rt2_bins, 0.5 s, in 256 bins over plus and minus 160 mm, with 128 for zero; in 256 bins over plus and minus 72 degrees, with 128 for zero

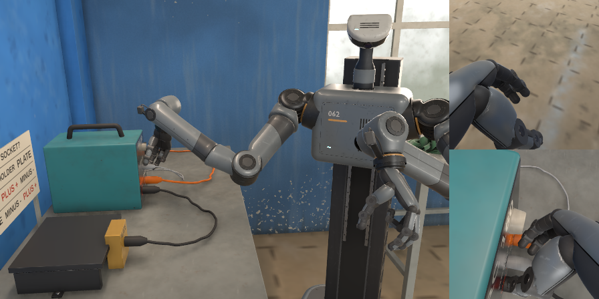R 326 -665 137, 56 -16 -81, -81 -30 -50, 44, tips 17 17 124, 26 78 124, 6 77 124, -13 41 66. L 608 150 205, 43 -39 -82, -24 -92 31, 54, tips 17 -11 124, 27 -82 125, 6 -82 125, -13 -40 67. Base. Camera 1398 231 631, -83 -46 -31, -47 88 -2

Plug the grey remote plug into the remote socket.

0 112 135 135 107 121 133 140 128 128 128 128 127 128 128 128 128 128 128 128 128 128 128 128 128 128 111 128 128 128 128 128 128 128 128 128 128 128 128 128 128 128
